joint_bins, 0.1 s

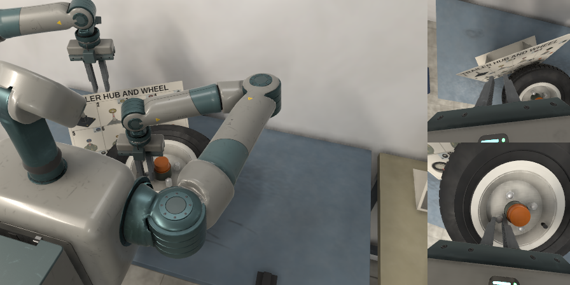R joints 91 14 -98 131 -95 84 -78, 375 -3 161, 0 0 -100, 26 -97 0, 18. L joints 105 44 -91 110 -77 95 -94, 560 220 323, 0 0 -100, 34 -94 0, 27. Torso joints 747. Base. Camera -279 -412 1086, 67 20 -72, 29 -96 1

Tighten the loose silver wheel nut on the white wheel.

128 128 128 128 128 128 128 0 128 128 128 128 128 128 128 53 128 128 128 128
